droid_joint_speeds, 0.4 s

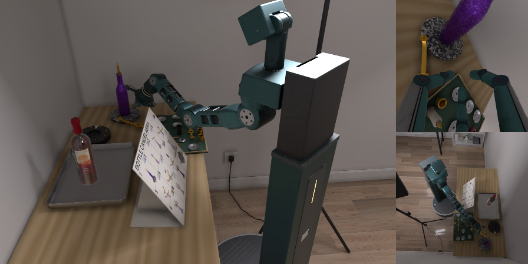R joints 1 60 58 19 -77 81, 807 -24 137, 66 -37 -66, -20 -93 31, 36, tips 0 -26 152, 23 13 152, -23 13 152. Torso joints 459. Base. Camera -511 856 901, 61 -59 -52, -70 -71 -2

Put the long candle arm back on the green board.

[0.06, 0.15, -0.16, 0.26, 0.04, 0.90, 0.76, 0.000, 0.000, 0.000, 0.000, 0.000, 0.000, 0.000, 0.000, 0.000, 0.000, 0.000, 0.000, 0.000]
